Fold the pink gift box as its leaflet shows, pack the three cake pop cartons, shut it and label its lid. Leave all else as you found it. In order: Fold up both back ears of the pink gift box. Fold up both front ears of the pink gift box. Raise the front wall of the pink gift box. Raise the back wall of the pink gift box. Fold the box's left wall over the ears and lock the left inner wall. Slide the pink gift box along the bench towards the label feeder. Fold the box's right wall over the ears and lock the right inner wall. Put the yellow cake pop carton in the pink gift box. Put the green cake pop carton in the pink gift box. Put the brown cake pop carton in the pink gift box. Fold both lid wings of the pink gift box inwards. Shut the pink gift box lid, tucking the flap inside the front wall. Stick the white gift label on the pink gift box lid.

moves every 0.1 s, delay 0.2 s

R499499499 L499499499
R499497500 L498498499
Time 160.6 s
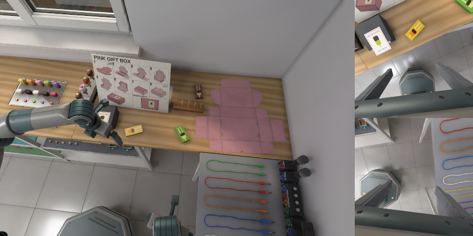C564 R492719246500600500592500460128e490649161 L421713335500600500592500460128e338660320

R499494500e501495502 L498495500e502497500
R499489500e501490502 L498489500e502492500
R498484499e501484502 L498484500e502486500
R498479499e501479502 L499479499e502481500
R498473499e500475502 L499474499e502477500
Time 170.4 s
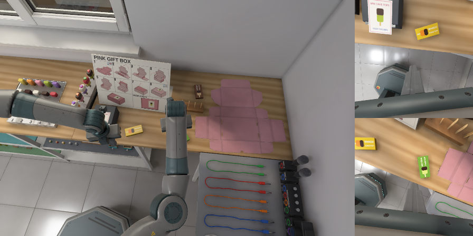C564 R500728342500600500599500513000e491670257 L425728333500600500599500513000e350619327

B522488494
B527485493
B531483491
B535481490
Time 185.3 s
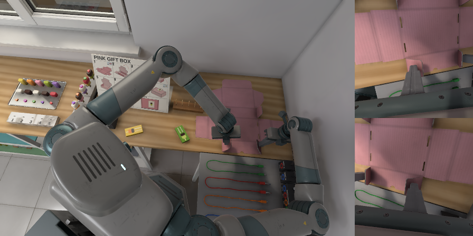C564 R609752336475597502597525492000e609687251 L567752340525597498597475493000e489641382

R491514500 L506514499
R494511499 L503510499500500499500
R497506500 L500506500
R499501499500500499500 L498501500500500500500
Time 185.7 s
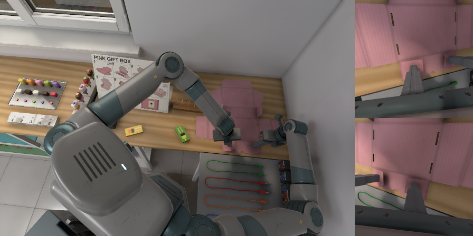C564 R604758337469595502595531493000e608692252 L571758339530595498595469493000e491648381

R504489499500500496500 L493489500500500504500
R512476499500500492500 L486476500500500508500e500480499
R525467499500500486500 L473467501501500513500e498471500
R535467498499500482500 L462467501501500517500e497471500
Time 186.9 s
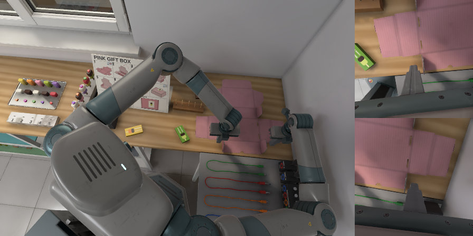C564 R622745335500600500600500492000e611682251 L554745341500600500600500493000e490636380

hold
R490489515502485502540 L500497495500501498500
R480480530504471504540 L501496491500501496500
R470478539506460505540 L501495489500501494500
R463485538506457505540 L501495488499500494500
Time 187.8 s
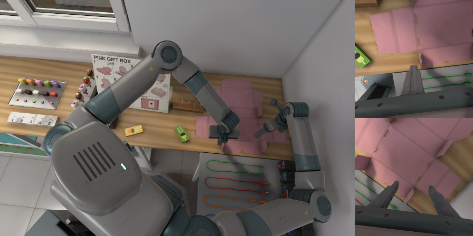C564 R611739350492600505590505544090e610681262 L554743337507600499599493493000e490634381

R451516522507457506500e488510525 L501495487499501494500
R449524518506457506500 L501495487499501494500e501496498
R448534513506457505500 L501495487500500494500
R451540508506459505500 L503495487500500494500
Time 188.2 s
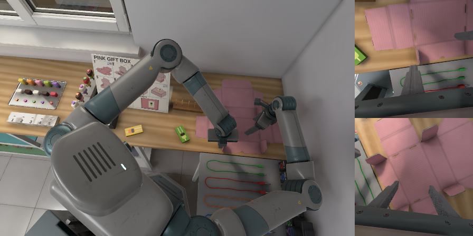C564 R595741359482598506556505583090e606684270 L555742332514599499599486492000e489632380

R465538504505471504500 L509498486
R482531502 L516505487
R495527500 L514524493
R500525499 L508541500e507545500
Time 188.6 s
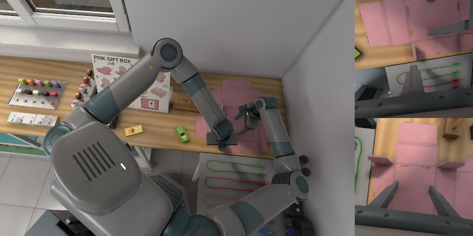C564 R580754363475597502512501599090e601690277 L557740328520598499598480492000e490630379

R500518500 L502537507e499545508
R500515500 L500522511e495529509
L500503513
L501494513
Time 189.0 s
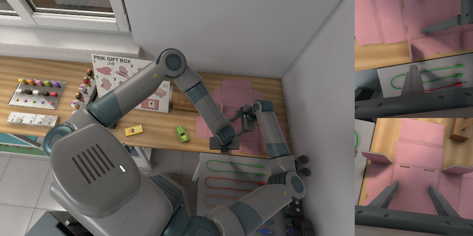C564 R579760363474596502508500600089e600693277 L560751326520598498598480492000e493642378

L501487514
L501485518
L501484523
L501485527
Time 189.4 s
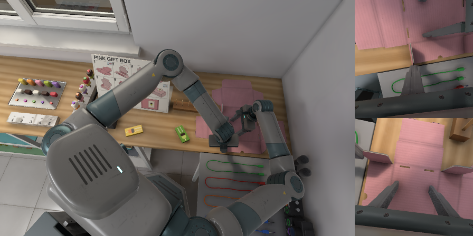C564 R579760363474596502508500600089e599693278 L561750330521598498597479492000e491643380

L502488532
L501491535
L502496537e487497511
L503502538e490502509
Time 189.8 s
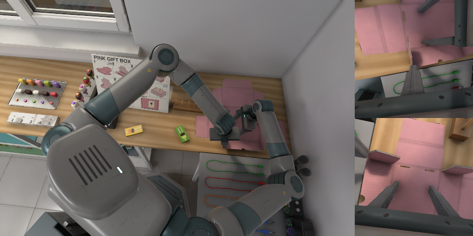C564 R579760364474596502508500600089e599693278 L561745336521598497597479492000e487640384

L503508536e491505508
L502510532
L501494531501500500500
L500475534502500500500
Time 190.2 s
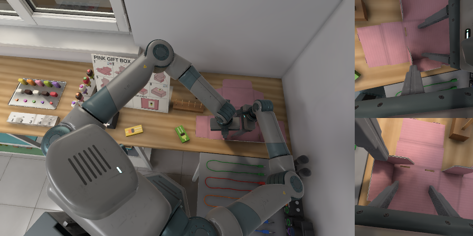C564 R579760364474597502508500600089e599693278 L563743348521598498597479492000e483640388

L501469546504500500500
L501476556505500500500e486487509
L502489563506500500500
L503497567506500500500
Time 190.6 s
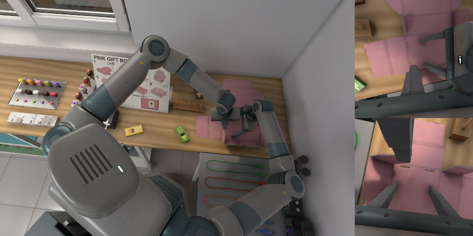C564 R579760364474596502508500600089e600693278 L563738360521598500597479491000e479637391

L503501568506500500500
L504503568506500499500e494510506
L504509566506500499500
L503515561506500499500
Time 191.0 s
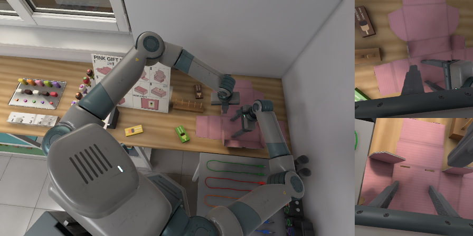C564 R579760364474596502508500600089e600693278 L565736382521598507597480490000e474638395

L501514543
L501508523503500500500
hold
hold
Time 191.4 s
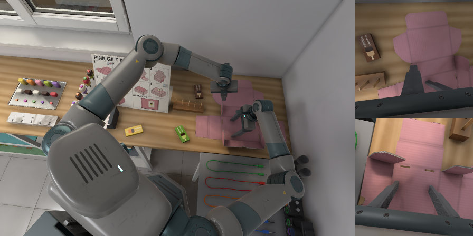C564 R579760364474596502508500600089e600693277 L567739402522597512597479488000e473643396

L500500501
hold
L500501503
L501502507
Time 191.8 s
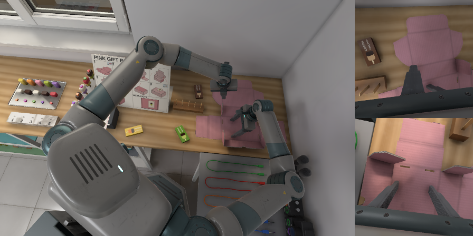C564 R579760364474596502508500600089e600693277 L567740404522597514597480488000e473643396

L501515507
L501536502
L500543495e509528495
L499532491e505517496
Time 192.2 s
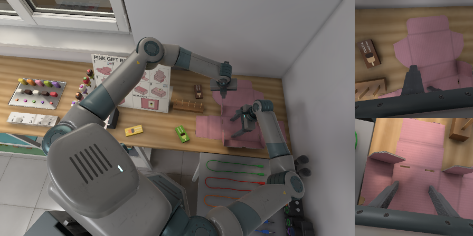C564 R579760364474596502508500600089e600693277 L567742406522597514597480488000e473645396

L500511490e502504498
L499497489501500499500e501494500
L499489489502500500500
L499486485502500500500
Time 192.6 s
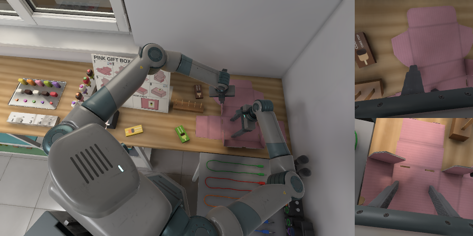C564 R579760364474596502508500600089e600693277 L567752403522597514597479488000e475651395

L499485481502500500500
L499485476502500500500
L499488470502501500500
L499491466503501500500
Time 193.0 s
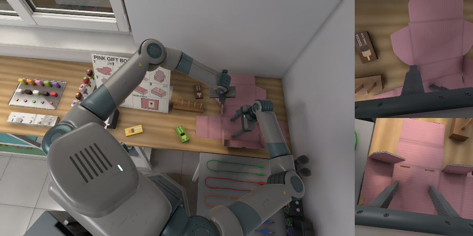C564 R579760364474596502508500600089e600693277 L567747399523596518597479488000e475646395

L499496464503501501500e511486490
L499501463503500501500e516489487
L500507463502500501500
L499512466502500501500
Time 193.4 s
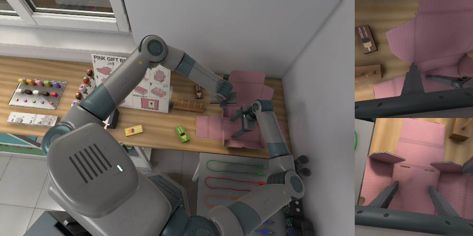C564 R579760364474597502508500600089e600693277 L566742389524594523597479486000e477639393

R504508499500500500487 L499514473
R512496500 L498514481
R519483501 L498512489
R526470501500501499500
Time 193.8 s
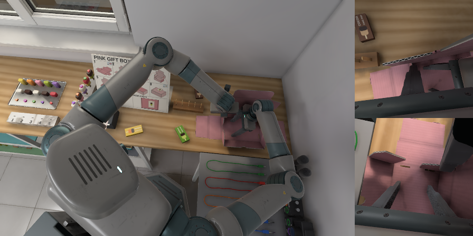C564 R579760364474596502508500600078e599693278 L566744378523594525597480486000e482637388

R527458498500501497500
R532452491500501492500
R539455482499501488500
R547463473499500486500
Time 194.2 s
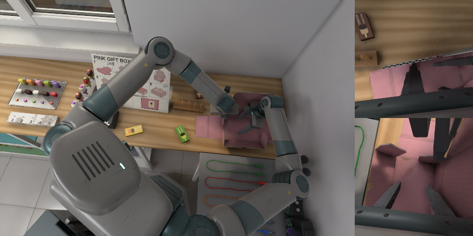C564 R588750364475597502508500600076e602688277 L566744378523594526597480486000e483637388

R547476468499500487500
R541488468499500489500e514485474
R533495472499500491500
R528498474499500492500
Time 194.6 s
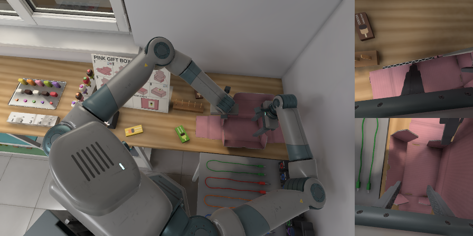C564 R603739354490600501509499600076e608680270 L566744378524594526597480486000e483637388

R524507478499500494500
R519521481
R513526492
R507517508
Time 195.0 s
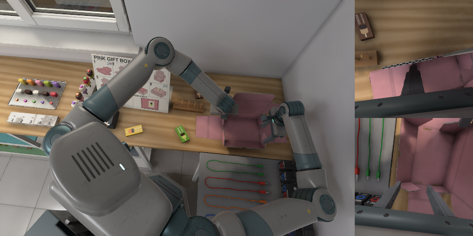C564 R612739345499600500509500600076e611677261 L566744378523594526597480486000e483637388

R503504523500500500496
R499497530
R499500534501500499492
R499506534
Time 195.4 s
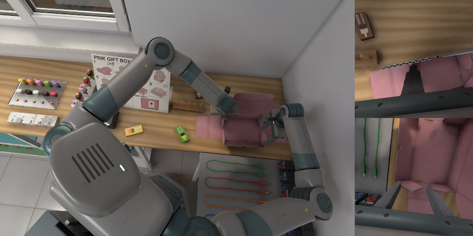C564 R616744348499600499509501600073e610679262 L566744378524593527597480486000e483637388

R499511530501500499486
R499515523501500500500
R498513516 L497504495496500502500
R497513510 L497493495492499505500
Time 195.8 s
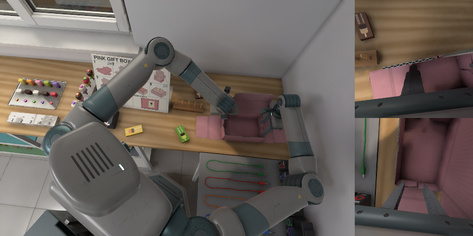C564 R616745358500600499509501600055e607679273 L566744377524594526597480486000e483637388

L489487492488499508500e493496505
L475487491488499509500
L461491488488499509500
L453497486489499509500
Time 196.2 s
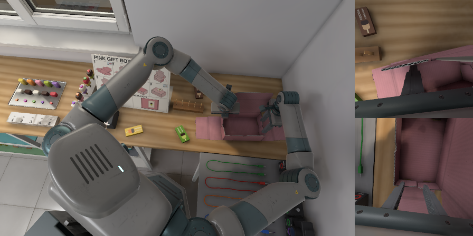C564 R616745360500600498509502600055e605679278 L564742375517597518598485488000e482637388

L451498486489499510500
L450498485489500510500e477498515
L452504488491500508500
L457513494
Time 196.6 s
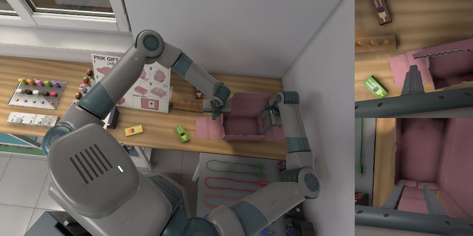C564 R616745360500600498509502600055e605679278 L548740371506600506599494491000e474635394

L460521499
L462526502
L466532502
L471542502e489522508
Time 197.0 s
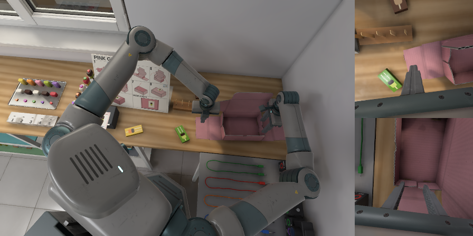C564 R616745360500600498509502600055e605679278 L533744369501600501600499491000e466635399

L479540501
L488526501500500501500
hold
hold
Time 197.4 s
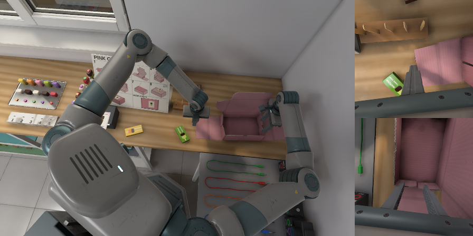C564 R616745360500600498509502600055e605679278 L524757370501600500600499491000e462642403

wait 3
L500501501
hold
L500501501
L500501501
hold
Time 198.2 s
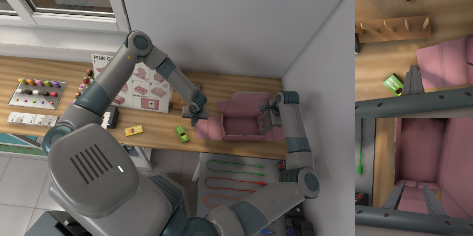C564 R616745361500600498509502600055e605679278 L523759370500600500600500491000e462643403

hold
L500500501
L500501500500499500500
L500505494499497500500
L501509487499494500500
L504509488
L507505493500497500500
L508502498
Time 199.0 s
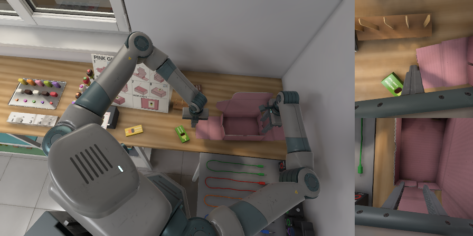C564 R616745361500600498509502600055e605679278 L523760368500600500600500494000e463645403

L508501500
L506499501
L506495501
L507488501
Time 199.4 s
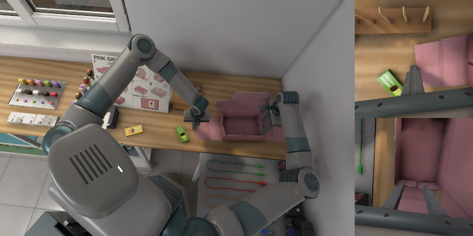C564 R616745361501600498509502600055e605679278 L525761366499600500600501497000e465646401

L509480500
L512474500
L516472500e503483497
L523472500e508483494
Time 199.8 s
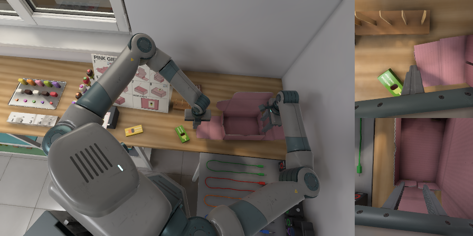C564 R616745361501600498509502600054e605679278 L526758367498600500600502497000e465644401

L524475500
L504489500
L481505500
L471526500
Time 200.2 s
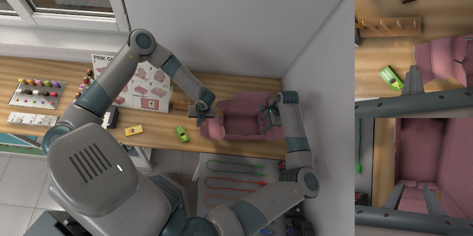C564 R616745361501600498509501600054e605679278 L531749367498600500600502497000e467638399

L477536500
L495533500500500497500e498521503
L511520500500500494500
L519502500500500489500
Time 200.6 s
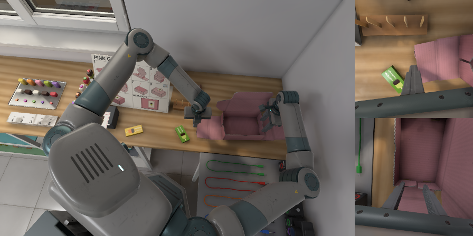C564 R616745361501600498509502600054e605679278 L525754367500600500600500497000e463641402

L520489500500500486510
L523480500500500483500
L525477500500500482523
L520480499499500483500
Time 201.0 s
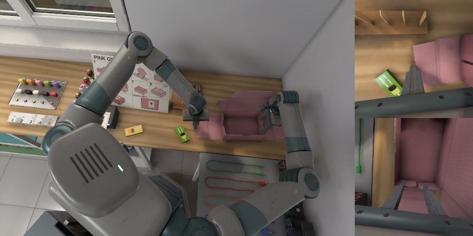C564 R617745361501600499509501600054e605679278 L527758367509600500600491497006e461644403

L520483499499500483519
L515488499499500484500
L513487500500500485521e479508508
L515486500500500488500e489502504
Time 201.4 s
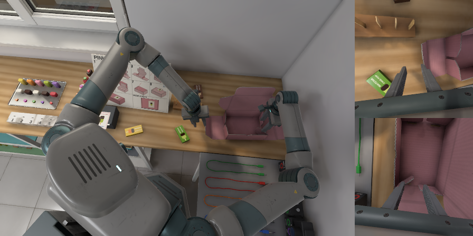C564 R616745361501600499508501600054e605679278 L533751366528596499596472497045e454643406

L521485500500500493500e502498499
Re500505498 L531482500e517492495
L540482500e527489489
R498509500 L546486500e532491487
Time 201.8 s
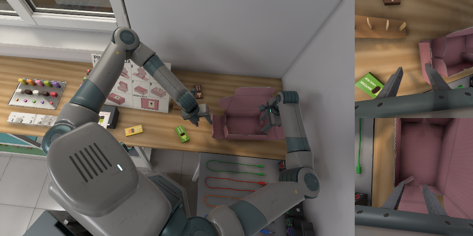C564 R616745361501600499509501600054e605679278 L539746366541591498591459497066e449644408

R498506500 L547493500e536497484
L545500500e535504484
L542506500500500499496e533509484
L538509500e528514486
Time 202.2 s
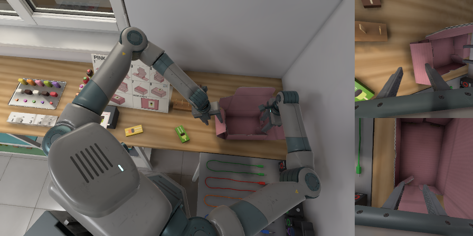C564 R616745361501600499509501600054e605678278 L553742366542591498591458497066e459641404

L533512500500500499496e525518487
L522512500500500502500e523512487
L511512500501500506500e521507487
L504510500501500510500
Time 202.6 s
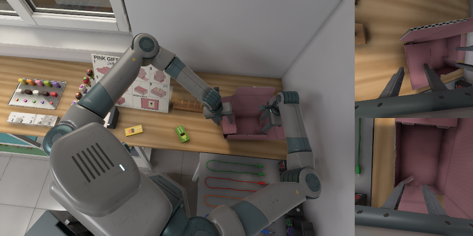C564 R616745361500600499509501600054e606678277 L566744365542591498591458497058e469644399

L501509500500500512493
L498511500500500513500
L496514500500500513490
L494515499500500514500
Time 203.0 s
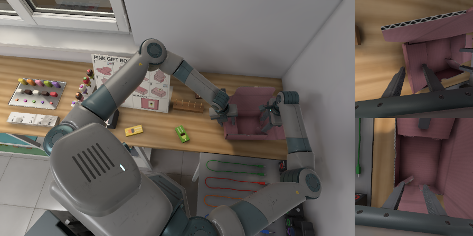C564 R616745361500600499509501600054e606679277 L570747365533594499594467497051e476646394

L492518499500500516489
L490520499500500517500
L486523500500500518490
L483525500500500518490
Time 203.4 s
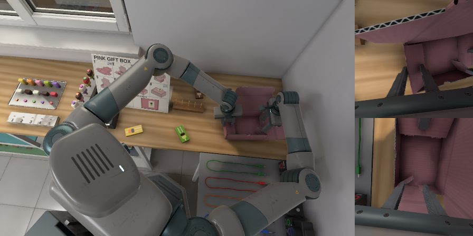C564 R616745361500600500509500600054e605679278 L570749365521598499598479497036e482647389

L480526499500500517490
L481521500500500514490
L485507500501500511474
L487504500501500509500
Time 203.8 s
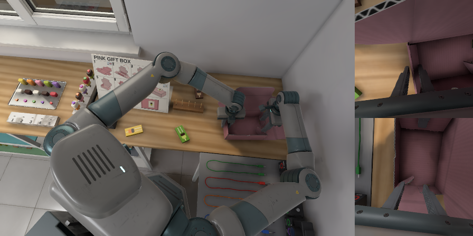C564 R616745362500600499509501600054e605679278 L567754365504600499600496497025e489652383

hold
hold
hold
hold
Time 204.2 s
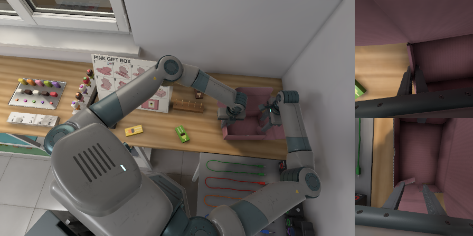C564 R616745362500600499509501600054e605679278 L566755365497600499600503497009e491653381

hold
hold
hold
R500498499501497503500 L495503502
